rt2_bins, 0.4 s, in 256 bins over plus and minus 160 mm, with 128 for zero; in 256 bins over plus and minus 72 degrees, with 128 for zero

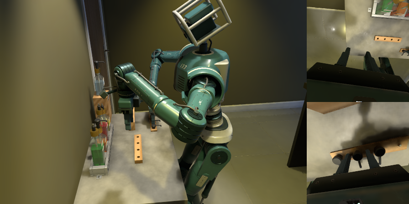R 297 -180 28, 0 0 -100, 15 -99 0, 46. L 338 346 331, 0 0 -100, 0 -100 0, 46. Base. Camera 168 1142 821, 8 -89 -45, -100 -8 -3

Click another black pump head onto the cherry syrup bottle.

0 128 127 127 128 128 128 217 128 128 128 128 128 128 148 128 128 128
